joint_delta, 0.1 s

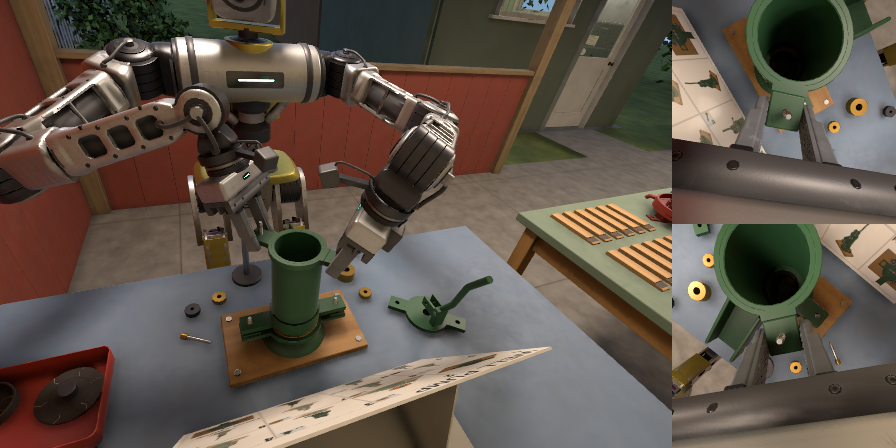R joints 70 35 -63 119 72 -92 27, 416 -60 222, 24 28 -93, 76 -65 0, 32. L joints 84 17 -72 63 100 -99 -83, 506 46 223, -25 -29 -93, -76 65 0, 32. Torso joints 399. Base. Camera 846 -137 570, -73 36 -58, 37 92 11

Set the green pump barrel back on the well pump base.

R497503501504501501502490 L498503499508496503505490 T501 B500500500
